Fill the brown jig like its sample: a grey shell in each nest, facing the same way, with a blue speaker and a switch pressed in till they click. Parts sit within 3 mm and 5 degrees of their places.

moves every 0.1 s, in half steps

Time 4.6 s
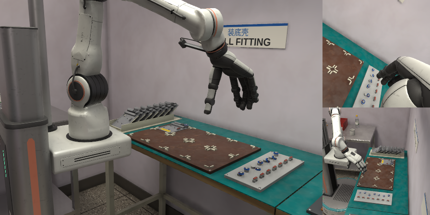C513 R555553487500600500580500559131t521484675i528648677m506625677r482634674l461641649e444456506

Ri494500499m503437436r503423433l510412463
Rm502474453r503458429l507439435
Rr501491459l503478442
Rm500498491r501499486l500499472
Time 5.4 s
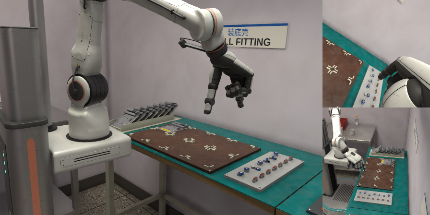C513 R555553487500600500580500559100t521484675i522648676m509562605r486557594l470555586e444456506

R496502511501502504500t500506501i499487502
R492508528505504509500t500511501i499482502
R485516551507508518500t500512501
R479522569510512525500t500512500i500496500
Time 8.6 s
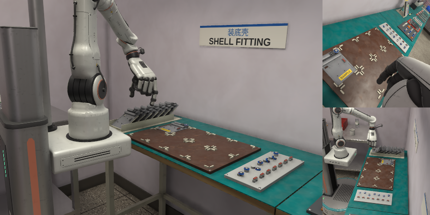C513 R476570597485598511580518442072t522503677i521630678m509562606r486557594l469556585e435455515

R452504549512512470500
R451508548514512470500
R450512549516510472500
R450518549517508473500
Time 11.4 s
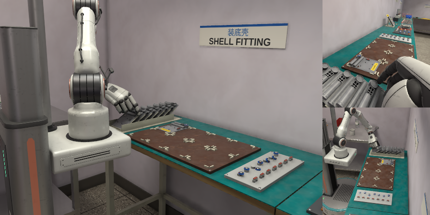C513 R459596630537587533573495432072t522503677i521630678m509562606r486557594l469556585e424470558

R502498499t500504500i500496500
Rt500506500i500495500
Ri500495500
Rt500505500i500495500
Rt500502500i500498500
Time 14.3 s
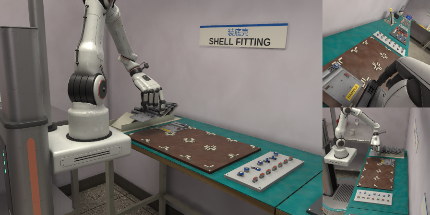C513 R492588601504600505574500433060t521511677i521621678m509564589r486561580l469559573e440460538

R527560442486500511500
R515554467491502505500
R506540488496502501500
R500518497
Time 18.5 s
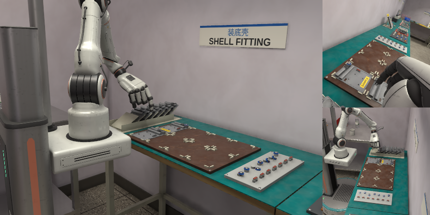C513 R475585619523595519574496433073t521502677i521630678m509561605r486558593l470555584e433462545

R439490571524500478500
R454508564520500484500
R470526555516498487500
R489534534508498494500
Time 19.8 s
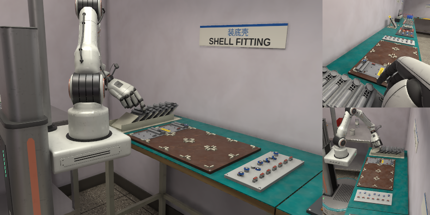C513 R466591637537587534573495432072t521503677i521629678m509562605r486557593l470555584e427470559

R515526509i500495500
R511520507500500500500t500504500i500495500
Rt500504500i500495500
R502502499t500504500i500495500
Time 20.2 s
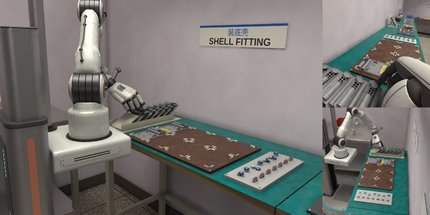C513 R468596639537587533573495432064t521508677i521624678m509562605r486557593l470555584e427472563

Rt500499500i500495500
Ri500495500
Rt500501500i500499500
Rt500509500i501494500m500500499r500500499l500501499
Rt500517500i501487500m500499495r500500496l501501497
Rt501521499i502481499l501501496
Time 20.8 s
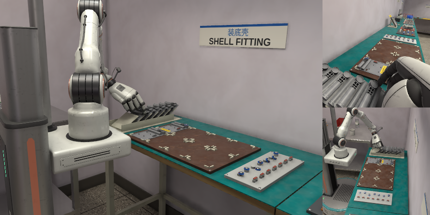C513 R468596638537587533573495432060t521509677i521621678m509561602r486557591l470556582e427472563

R503498500m500500495r500500496l501501496
R511488507t501521499i502479499m500500495r500500496l501501496
R521474516r500500496
R541458534m500500496r500501496l500501497
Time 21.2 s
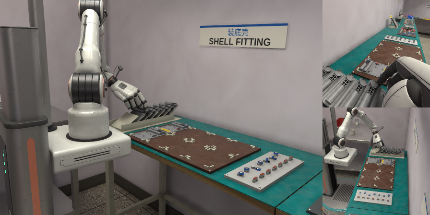C513 R470593640537587533573495432059t522510677i522620678m509561597r486557587l470557578e428472562

R556446547m500500496r500501496l500501497
R556442547
R550442539500500500500i501480499m500500496r500501496l500501497
R537448514500500500500
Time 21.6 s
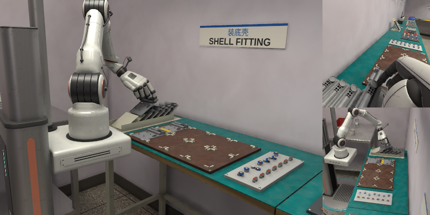C513 R482582650536587533573495432059t522510677i522620678m509561593r486558583l470558575e433472563

R531456488498500501500m500501497r499501497l500501498
R547480462495500507500
R568506444490500510500m500502498r499502498l500501499
R583520435487500513500
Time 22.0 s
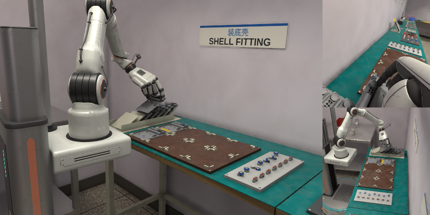C513 R492578644531591529574496433060t522510677i521620678m509563590r486559580l469559573e438468557

R584518432487500513500
R585520430487500513500
R588520428486502514500
R587520429486502514500
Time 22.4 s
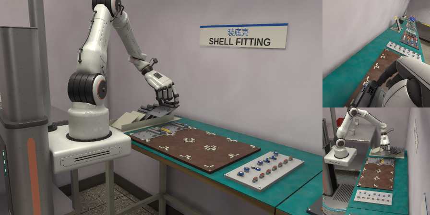C513 R513584627519596518574498433060t522510677i521620678m509564589r485560579l469560572e446466552

R588522428486500514500
R587522429487500513500
R585520430486502511500
R590520430484502513500
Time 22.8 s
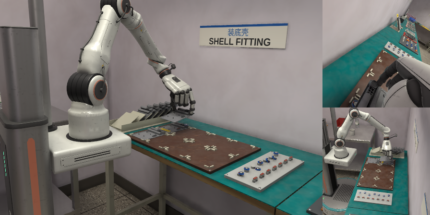C513 R529588614510599510574499433060t522510677i521620678m509564589r485560579l469560572e455467550

R587526432487500513500
R573542441488500510500
R557556453491500508500
R533556473
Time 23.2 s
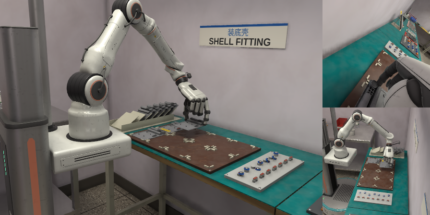C513 R545597601499600501575501433060t522510677i521620678m509564589r485560579l469560572e466472552

R511542488499500498500
R499522496
hold
hold
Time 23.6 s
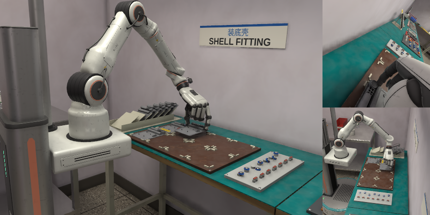C513 R547604600500600500575500433060t522510677i521620678m509564589r485560579l469560572e468475554

hold
R497508503497502500500
R497518505496504498500
R498522504
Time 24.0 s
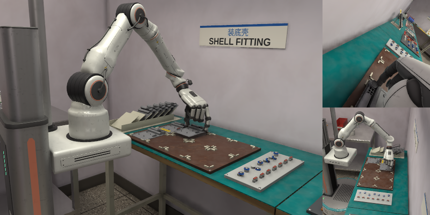C513 R546606600500600498574499432060t522510677i521620678m509564589r485560579l469560572e469477556

R497518500
R499512498500500500500
R499508498
R500504500
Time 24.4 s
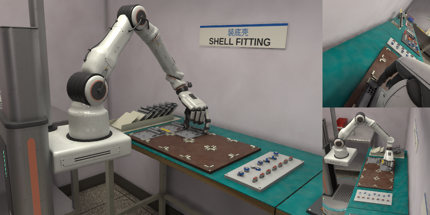C513 R546609601501600498573498432060t521511677i521620678m509564589r485560579l469560572e470478558

R499502498
hold
hold
R499498498
R497496497
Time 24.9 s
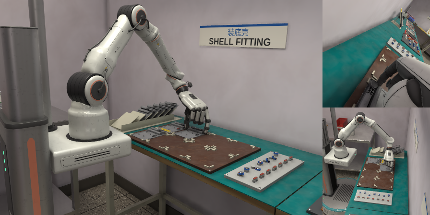C513 R546609601500600498573499432060t521511677i521620678m509564589r485560579l469560572e470478558

hold
R499500498
R499502498
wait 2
Rt501510500i501490500
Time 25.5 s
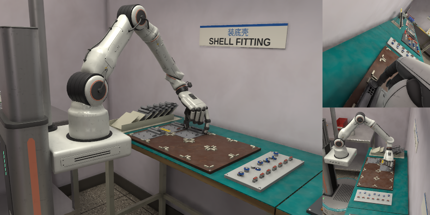C513 R546609600500600498573499432060t521511677i521620678m509564589r485560579l469560572e470478558

R499500498t500501500i500500501
R499498498t500499500i500501500
R499496498t500498500i500501500
R499480498t500497500i500501500
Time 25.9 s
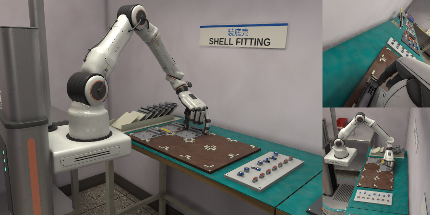C513 R546609601500600498573498432062t521510677i521623678m509564589r485560579l469560572e470478558

R497456500t500497500i500502500
R485428504502500499500t500493500i500508500m500499506r500500504l501497503
R469414512505500496500t500494500i500507500m500499508r500498505l500498504
R443426528508500491500t500496500m500499508r500497510l501497508
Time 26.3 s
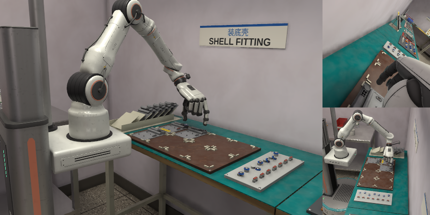C513 R543595602502600500573498432072t521503677i521630678m509563594r486560583l469558575e464472553

R419450540510500490500m500500509l501499504
R405472549511500488500m500500508r500500505l501500502
R402484551513498487500m500500506r500500503l500500502
R396490553514498486500m500499503r500500503
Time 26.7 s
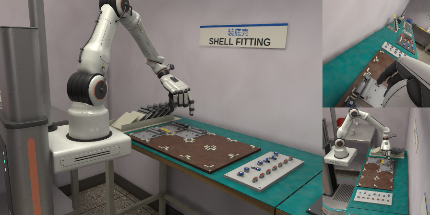C513 R524588613512599508574497432073t521502677i521631678m509562604r486558590l469557579e452466550

R400490551516500487500r500500503
R400490551516500487500m500500501r500500503l501500502
R400488551516498487500l501500502
R401490552514498489500l501500502
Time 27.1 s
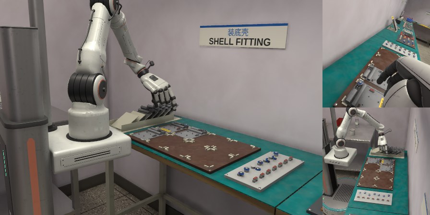C513 R503585625523595519573496432073t521502677i521631678m509562605r486558594l469556583e443465550

R401490552514498489500
R399492554516498487500l500499501
R402494551516498487500
R417508550512500490500
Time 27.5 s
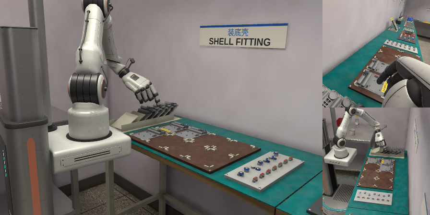C513 R482583637533590529573495432073t521502677i521631678m509562605r486557594l469556584e434467555

R439524545509500492500l501500501
R470536532506498495500
R495536517
R505524506
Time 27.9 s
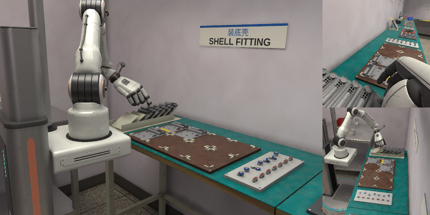C513 R474589644538587533573494432073t521502677i521631678m509562605r486557594l470556585e430472563

hold
hold
hold
R507510502501500502500t500503500i500499500
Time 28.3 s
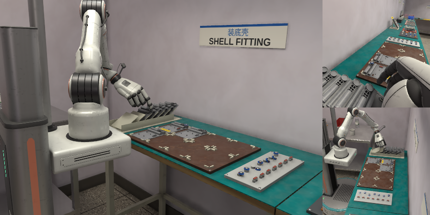C513 R474590644537587533573495432073t521502677i521631678m509562605r486557594l470556585e430472563

R513522507t500505500i500497500
R515526509
R509520505t500505500i500497500
R504512502t500505500i500497500
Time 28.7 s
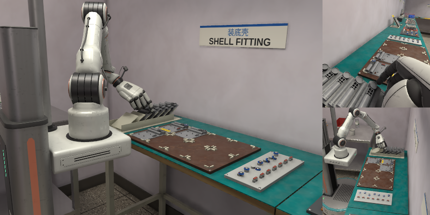C513 R477596646536587534573495432067t521507677i521628678m509562605r486557594l470556585e431475567

Ri500497500
Ri500499500r500500499
Rt501506500i501495500m500500497r500500497l500500498
Rm500500496r500500496l500500497
Rt501507500i501493500m500500495r500500496l500500496
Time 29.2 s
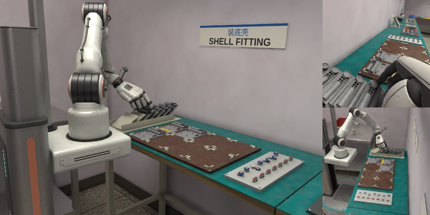C513 R477596647537587534573495432063t521510676i522626678m509562603r486557592l470556583e431475567

Rt500509500i500492500m500500496r500500496l501501497
Rt500511500i500491500m500500496r500501496l501501497
R503498500t500512500i500490500m500500496l500501497
R511488507t501513500i501489500r500501497l500501497
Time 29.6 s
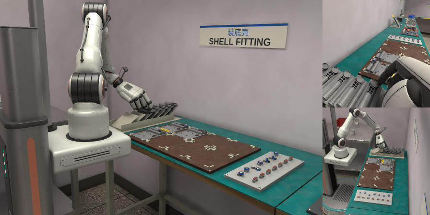C513 R477596647537587534573495432060t521512677i521623678m509562598r486558587l470557579e431475567

R523476515t500514499i501488500m500500497r500501497
R538460531t500515499i501487500r500501497l500501498
R553448542t500516499i501485500m500501497r500501497
R558442549
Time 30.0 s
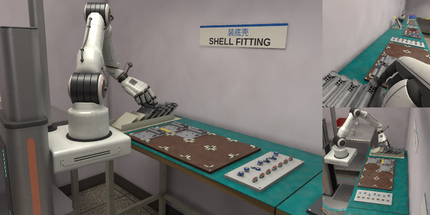C513 R485588653536587534573496432059t522513676i521623678m509562595r486559584l469558576e434475567

R551444541500500500500t500517499i502483500m500501498r499501498l501500498
R531446513500500500500
R515452483498500501500t501519499i502481500m500500498r500501498l500501498
R513476446497500505500
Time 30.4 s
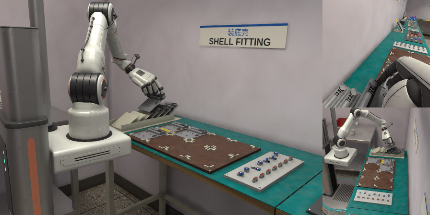C513 R492577657535588532573496432059t521513676i522623678m509563592r486560582l469558574e437474565

R522500420492500509500t501520499i501480500m500500497r500501498l500501498
R528516405489500512500
R529518399489500512500
R529518394489500512500
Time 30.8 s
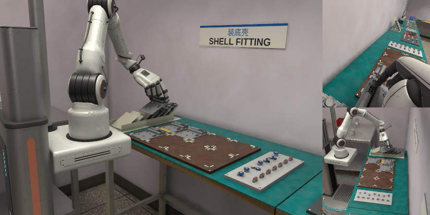C513 R497579641528592527574497433059t521513677i522623678m509563590r486561580l469559573e440467554

R529518394486500511500
R529518396484502513500
R529518396487502513500
R531518395487502513500
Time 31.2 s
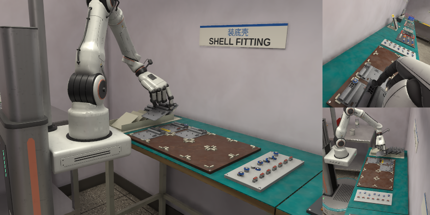C513 R504584615518597518574499433059t521513677i522623678m509563589r486561580l469559573e442462542

R531518395486502511500
R531518395484500513500
R531518395486500511500
R532520397486502511500
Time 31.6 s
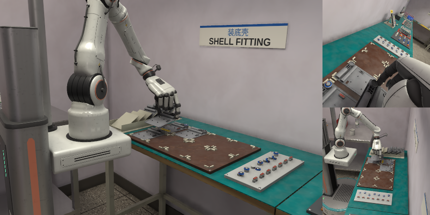C513 R510589592508599509575500434059t521513677i522623678m509563589r486561580l469559573e444459533

R530524401486502511500
R526540414488500510500
R520556430491500508500t502520499m500501499r500501499
R511556460
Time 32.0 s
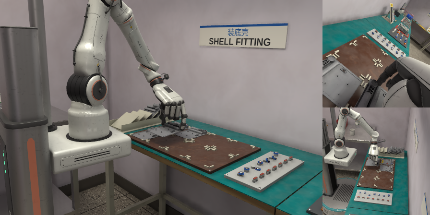C513 R515598573500600501575501434059t521513677i522623678m509564589r486561580l469559572e447459531

R506542485
R502520499
R499506498497500500500
hold
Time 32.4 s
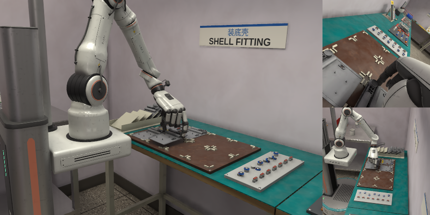C513 R516604571500600500574500433059t521513677i522623678m509564589r486561579l469559572e450460535

hold
R498508504497502500500
R495518507494504499500
R497522505
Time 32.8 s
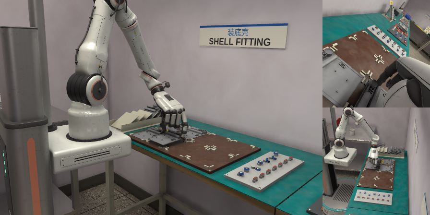C513 R515606572500600498574499432059t521513677i522623678m509564589r486561579l469559572e452461538

R498518501497502500500
R500512500
R499508498
R499504498
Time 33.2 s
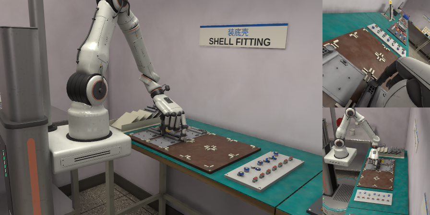C513 R515609572500600496573497432059t521513677i522623678m509564589r486561579l469559572e453463541

hold
hold
Rt502510500i500490500
Rt500499500i500499500
Ri500501500
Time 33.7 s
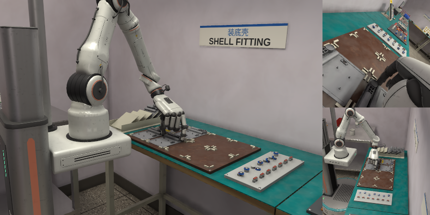C513 R515609572500600497573498432061t521512677i521624678m509564589r486561579l469559572e453463541

R500496500t500498500i500501500
R499480498t500498500i500502500
R498458501t500497500i500502500
R493432511502500499500t500491500i500508500m500498506r500497504l501498504
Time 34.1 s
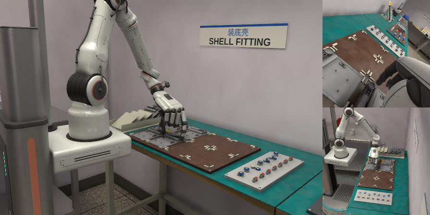C513 R515603573500600497573498432065t520509677i521627678m509564589r486561580l469559572e451461538

R487416529505500496500t501492500i500505500m500497510r500496505l500498504
R473426556508500491500i500502500m500498512r500497509l501497508
R461450578511498488500m500500509r500499505l500499505
R456472595513498487500m500500507r500500504l501500505
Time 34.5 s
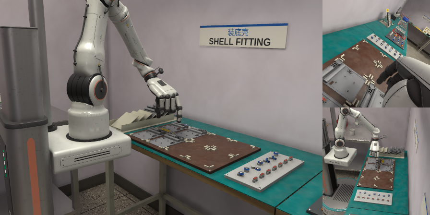C513 R510590584506600502573497432072t521502677i521631678m509562601r486557588l469556580e444458532

R453484600514500486500m500500504r500500503l501500502
R453492598516500487500l501500502
R453490600517498486500r500500503l500500502
R454490602517498486500r500500503l500500502
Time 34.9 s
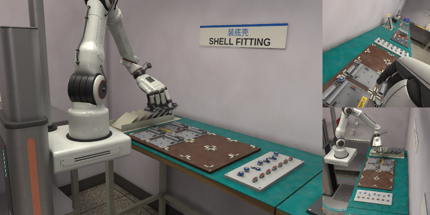C513 R499586609519597514573495432072t521502677i521630678m509562605r486557591l469556583e441461540

R454490599516498487500r500500503
R454490599516496487500m500500501l501499501
R453490598517498486500
R456490598517498486500
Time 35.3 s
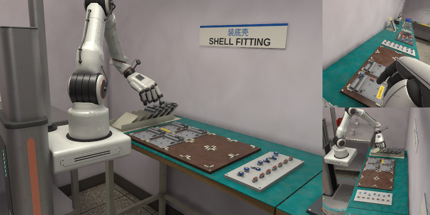C513 R489584631530592524573494432072t521502677i521630678m509562606r486557594l470555584e438465551

R456494598516498487500
R465508590514498489500
R478526577514498491500
R492534550509498495500
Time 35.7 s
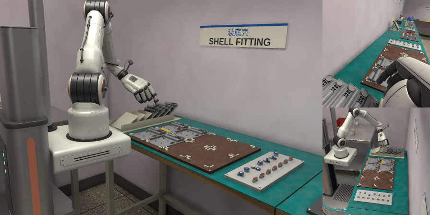C513 R483587650537587532573494431072t521502677i521630678m509562606r486557594l470555584e434473564

R502534524506496498500
R505520506
hold
R500498497
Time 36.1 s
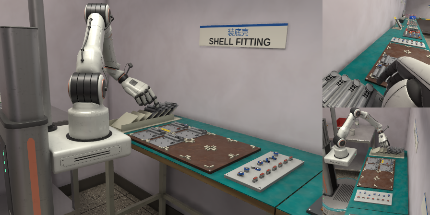C513 R483590653537587534573495432072t521502677i521630678m509562606r486557594l470555584e433476568

R500500497500500500500
hold
R502500499t500503500i500499500
R507510502t500505500i500497500
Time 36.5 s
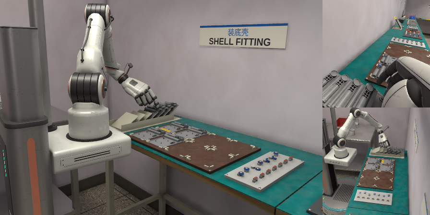C513 R484591653537587534573495432071t521503677i521630678m509562606r486557594l470555584e433476568

R511522507498500501500t500505500
R512524508t500505500i500497500
R509520505t500505500i500497500
R504510502t500505500i500497500
